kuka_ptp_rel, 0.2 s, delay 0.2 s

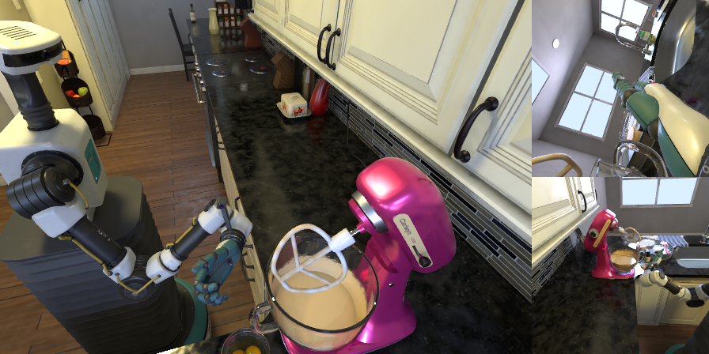R joints 21 11 113 79 100 -29, 401 -461 201, 30 -90 33, -93 -35 -10, 0, tips 64 96 80, 23 80 105, 5 84 111, -13 78 106, -31 68 91. Torso joints 325. Camera 381 -794 730, 21 76 -62, 96 -27 0

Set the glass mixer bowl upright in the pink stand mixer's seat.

END
